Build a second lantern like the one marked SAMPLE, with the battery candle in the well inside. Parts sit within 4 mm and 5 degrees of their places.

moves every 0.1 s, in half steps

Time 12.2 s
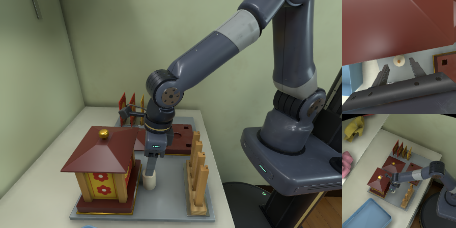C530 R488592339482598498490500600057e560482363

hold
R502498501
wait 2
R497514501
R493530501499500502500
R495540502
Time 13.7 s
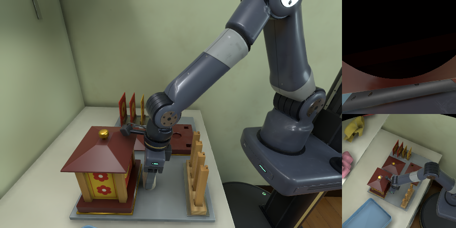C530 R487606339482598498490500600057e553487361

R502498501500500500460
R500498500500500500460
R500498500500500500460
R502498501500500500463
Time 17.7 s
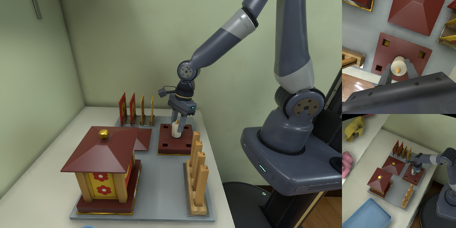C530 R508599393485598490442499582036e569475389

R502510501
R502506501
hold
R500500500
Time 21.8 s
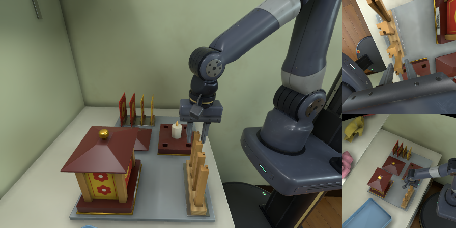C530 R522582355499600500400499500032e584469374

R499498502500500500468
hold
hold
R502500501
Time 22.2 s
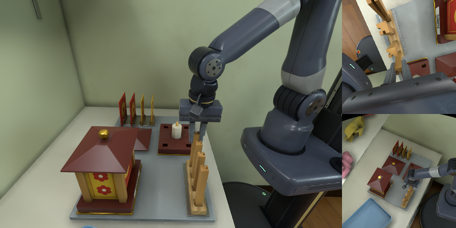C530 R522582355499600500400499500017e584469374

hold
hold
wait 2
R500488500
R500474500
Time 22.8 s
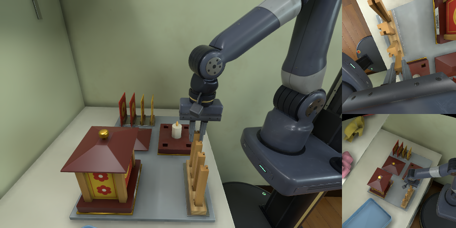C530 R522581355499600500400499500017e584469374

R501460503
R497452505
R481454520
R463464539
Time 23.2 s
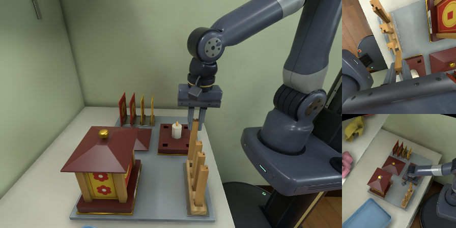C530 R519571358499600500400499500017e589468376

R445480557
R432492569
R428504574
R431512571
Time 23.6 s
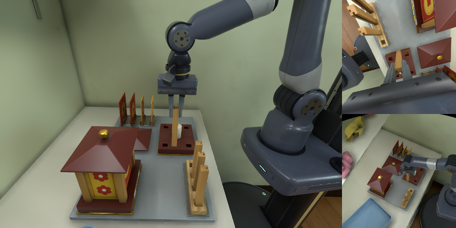C530 R504570372500600499400500500017e580470378

R449520553
R467524535
R486516515
hold
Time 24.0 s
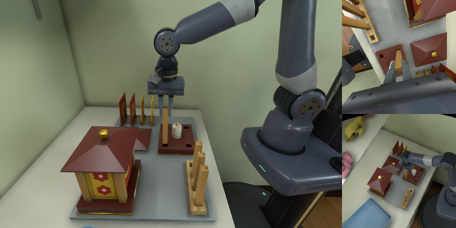C530 R498574379499600500400499500017e571473381

hold
hold
R502498501
hold
hold
R502498501
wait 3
R504504497
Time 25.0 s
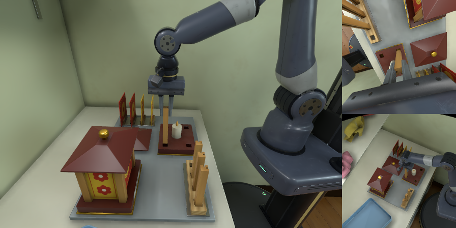C530 R498574379499600500400499500017e572473381

R504508496501498503500
R504514496
R501518498
R500524500
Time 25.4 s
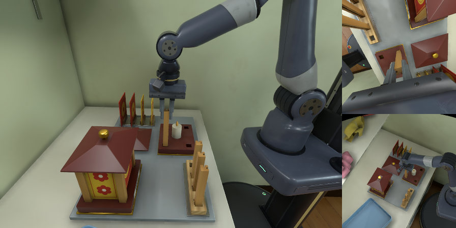C530 R499577378498600500400498499017e571473380

R502524501
R502520501
R501514503
hold
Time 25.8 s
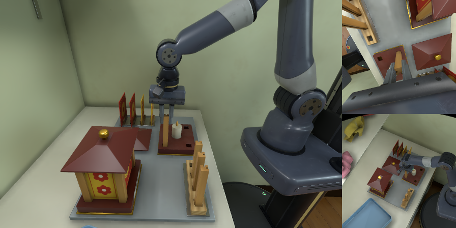C530 R498582378498600500400498499017e569475380

R502500501
hold
hold
R500500500500500500510
hold
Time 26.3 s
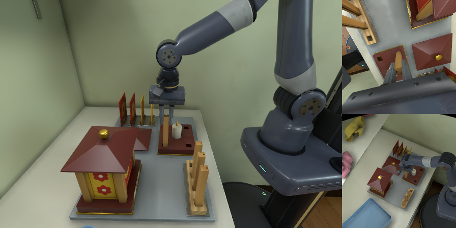C530 R498582378498600500400498499019e569475380

hold
hold
R502492501500500500505
R502478501
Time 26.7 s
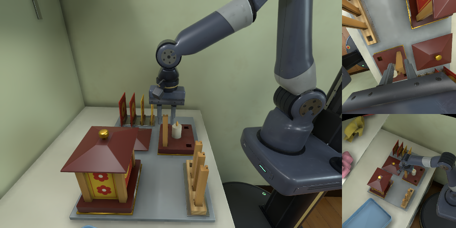C530 R498581378498600500400498499032e569475380

R502460501
R502444501
R509444491
R522456473
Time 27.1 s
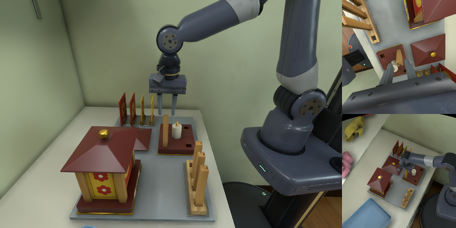C530 R499571377498600500400498499032e575472380

R535470452
R547480432
R553490424
R554496422498502499500
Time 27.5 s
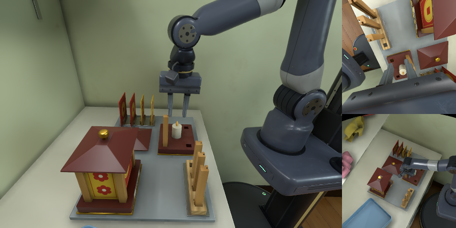C530 R509566363498600501400498499032e584469377

R555502420
R553508424
R546514434499500497500
R530518457
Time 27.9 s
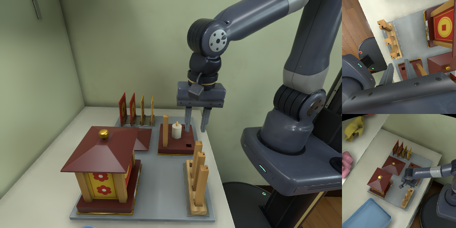C530 R520568347499600500400499500032e589468374

R516518477
R506508492
hold
hold
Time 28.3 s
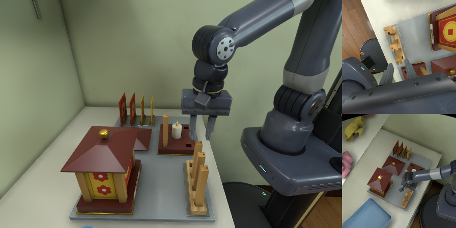C530 R522570343499600500400499500032e589468373

R501500503
R501508503
R500520500499500502500
R500532500
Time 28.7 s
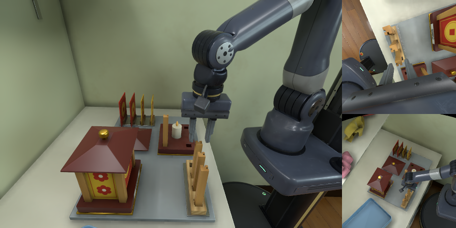C530 R522573343499600500400499500032e588468372

R502538501
R501536503
R499532502
R502524501
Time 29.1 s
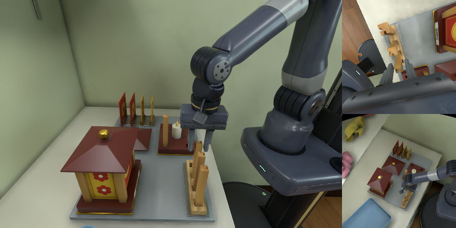C530 R522581343499600500400499500032e583470371

R502514501
hold
R499502502
R499500502500500500468
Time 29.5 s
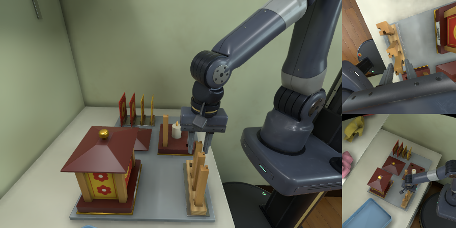C530 R522583343499600500400499500032e582470370

hold
hold
hold
hold
hold
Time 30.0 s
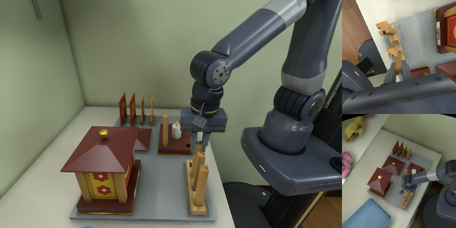C530 R522583343499600500400499500017e582470370

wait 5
R499500502
hold
hold
R500488500
R500474500
R501460503
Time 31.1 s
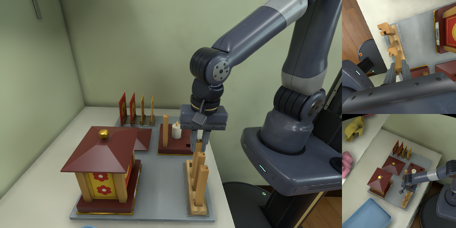C530 R522580343499600500400499500017e583470371

R502452505499502502500
R501458521499520502500
R499472538500540500500
R499484551500556500500
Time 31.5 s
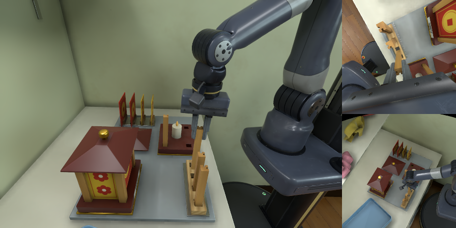C530 R522572348498600499401499515017e589468374

R499490555500568500500
R499492555500572500500
R500494554500574500500
R501498552500574500500
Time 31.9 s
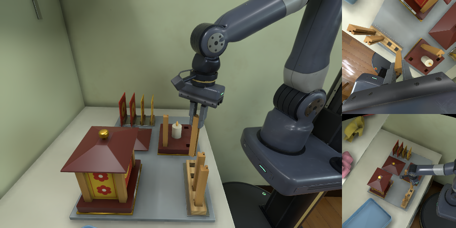C530 R522570359498600499423499564017e592467377

R501498552500574500500
R500498549500572500500
R501498547500576500500
R499500547500574500500
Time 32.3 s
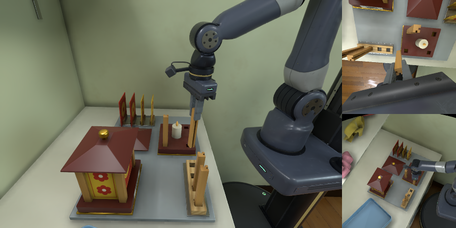C530 R521570370498600500469500595017e594467380

R500500549500574500500
R501500547500574500500
R499500547500574500500
R499502547500574500500
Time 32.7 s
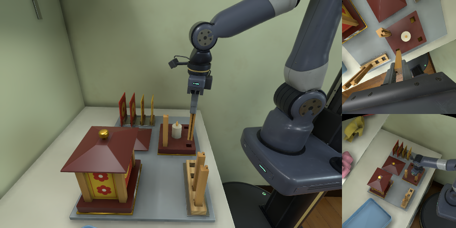C530 R521570381498600500525501597017e594467381

R500502549500574500500
R500502549500576500500
R498502548500574500500
R499504551500574500500
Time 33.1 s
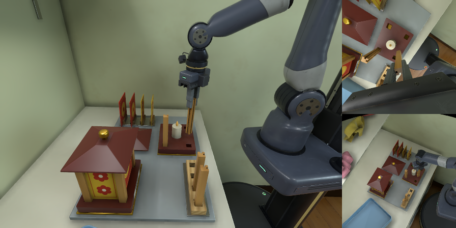C530 R521570391499600500574501567017e593467383

R500506554499574502500
R498508557499574502500
R499510555500570500500
R501516547500556500500
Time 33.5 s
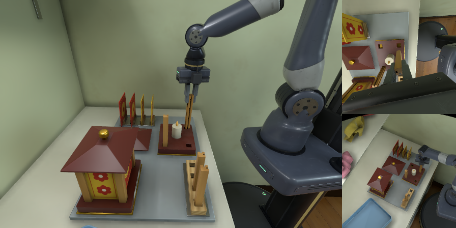C530 R521572403498600499598502518017e590468386

R500516536500538500500
R499510520500520500500
R499504506
R500500500502500501500
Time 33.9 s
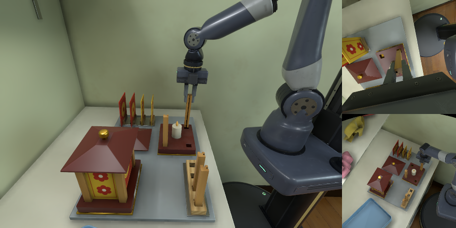C530 R521575408498600499600502500017e588468388

hold
hold
R501502503499498497500
R502508505
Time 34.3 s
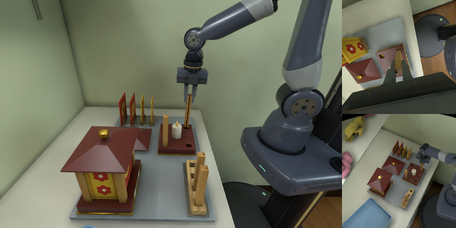C530 R521575408498600500600502500017e587468388

R500514504
R502518501
R502522501
R500524500
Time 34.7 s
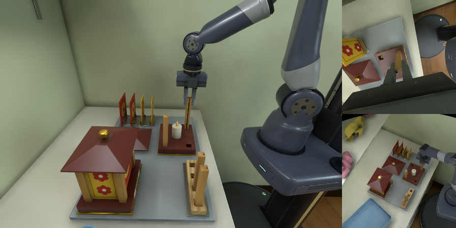C530 R521579409499600500600501501017e585469389

R500520500
R500514500
R502506501
hold
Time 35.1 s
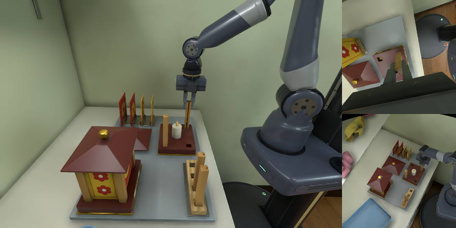C530 R521582409499600500600501501017e583470389

hold
R500500500
hold
hold
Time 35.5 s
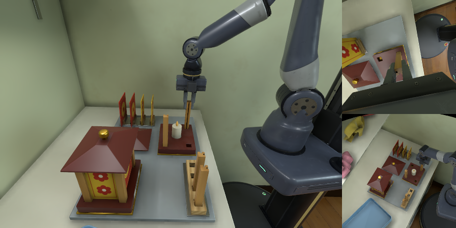C530 R521582409499600500600501501017e583470389

R500500500500500500510
hold
hold
hold
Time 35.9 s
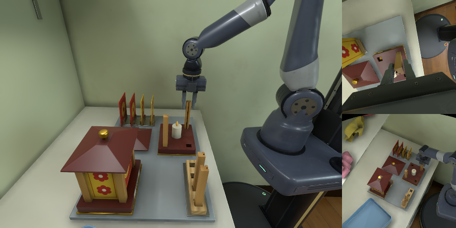C530 R520582409499600500600501501027e583470389

R502492501500500500505
R502480501
R502462501
R500444500
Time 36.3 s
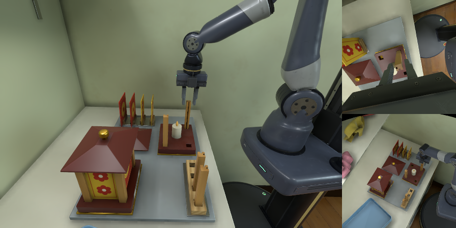C530 R521576409499600500600501501032e586469389

R502444487
R502460465
R502476438
R501484418
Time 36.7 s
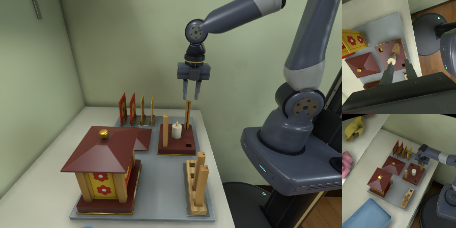C530 R521568399499600500600501501032e592467385

R503488403
R502492401
R502494401
R501496403
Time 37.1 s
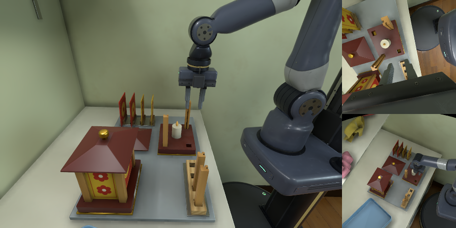C530 R521567377499600500600501501032e595467381

R501498400
R501500400
R502502401
R503504399
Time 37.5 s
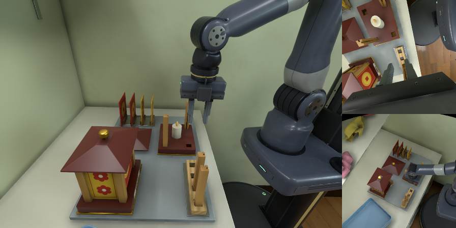C530 R522567355499600500600501501032e593467377

R500506402499500502500
R500510402
R502514416
R502518438
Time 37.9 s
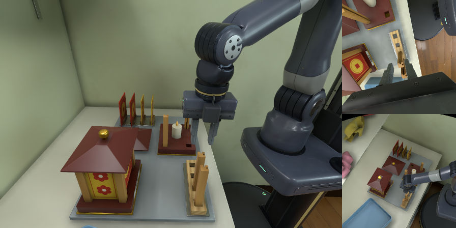C530 R522569335499600500600501501032e588469371

R499514466
R499506488
R500500500
hold
hold
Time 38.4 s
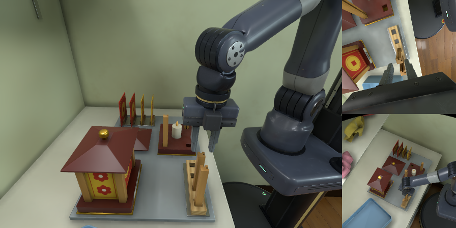C530 R522571332499600500600501501032e586469369

R503514504
R506528505499502497500
R504536504
R501538503500500500500
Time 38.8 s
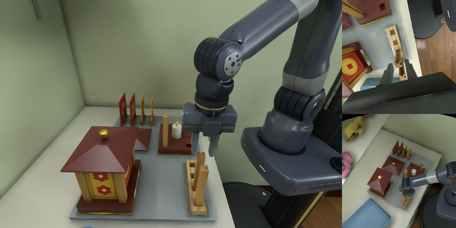C530 R523576333500600499600500500032e584470368

R501534503
R502528501
R502518501
R499510502
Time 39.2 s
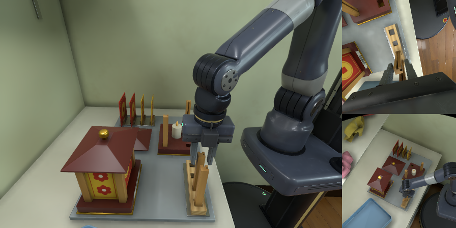C530 R523582333500600500600500500032e581471366

R499502502
hold
R502498501500500500468
hold
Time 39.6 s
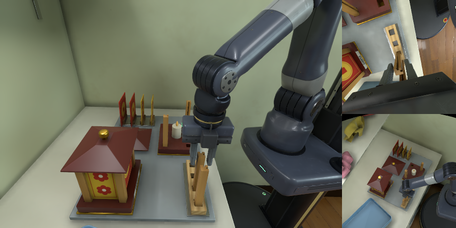C530 R523583333500600500600500500030e580471366

hold
hold
hold
hold
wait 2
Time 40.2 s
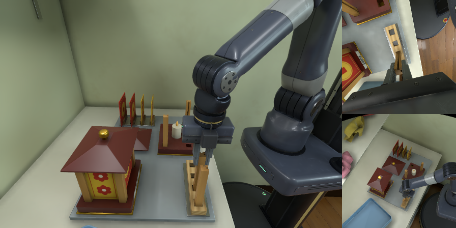C530 R523583333500600500600500500017e580471366

R501488503
R501474503
R501460503
R500452504500498500500
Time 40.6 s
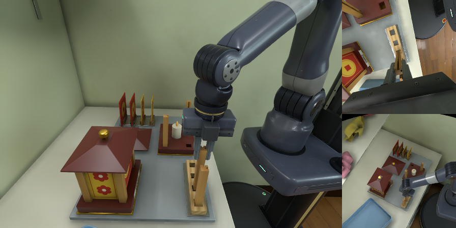C530 R523576333500600500600500500017e583470367

R500456522500484500500
R500468545500466500500
R499480560500448500500
R498488566500436500500
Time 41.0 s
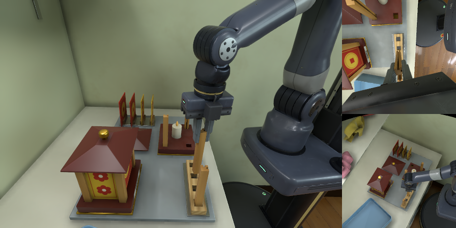C530 R522570343499600499595501531017e588468372

R498494568500432500500
R498496566502432501500
R499500564503432499500
R498500562503430499500
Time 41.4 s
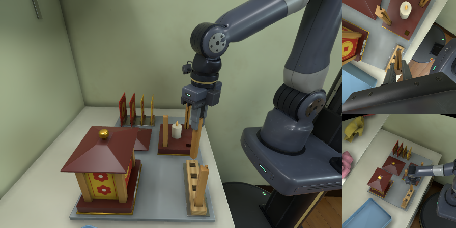C530 R522570357499600500567500574017e592467376

R499504564500428500500
R499506564500430500500
R498508568502432501500
R498512568502434501500
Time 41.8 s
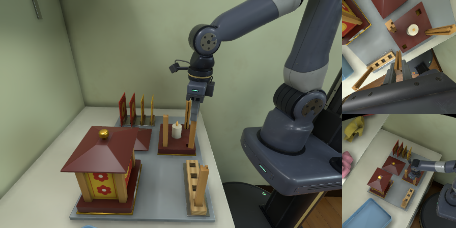C530 R521571372499600500521500598017e593467379

R498518557501448498500
R499520538501468498500
R500512518502486501500
R501504507502496501500
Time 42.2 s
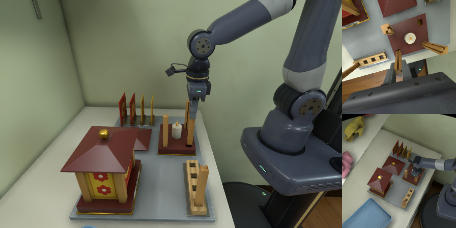C530 R521575379499600500500500600017e590467381

hold
hold
R499502497499500502500
R499508497499498502500
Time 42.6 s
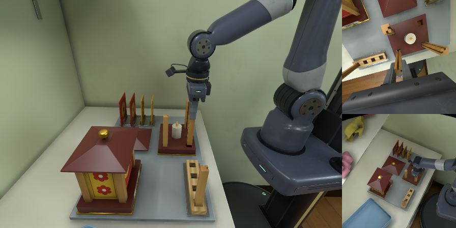C530 R521575379499600500500500600017e590467381

R500514500
R500518500
R500522500
R502526501
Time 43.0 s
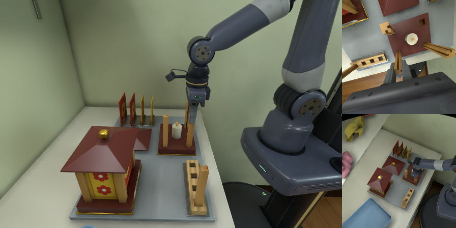C530 R521580378498600500499500600017e588468381

R502522501
R502514501
hold
R500502500
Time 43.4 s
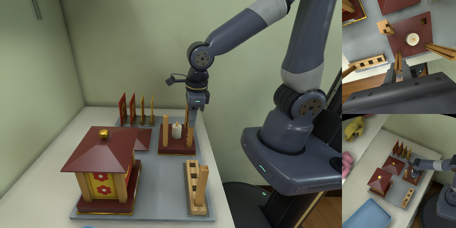C530 R521583378498600500499500600017e585469381

hold
hold
R502502501500500500510
hold
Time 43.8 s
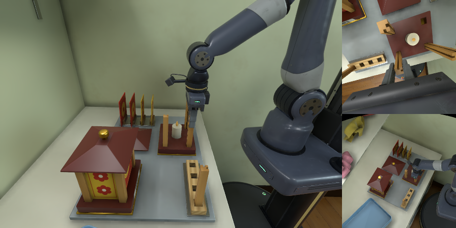C530 R521583378499600501499499600026e585469380

hold
hold
R499496502500500500505
R499484502
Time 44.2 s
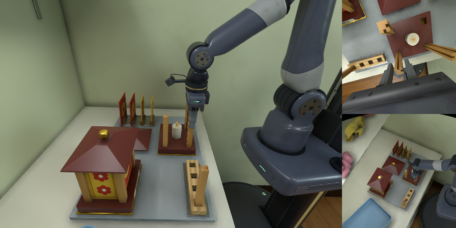C530 R521582378499600501499499600032e585469380

R502470501
R502454501
R502442496
R501450476
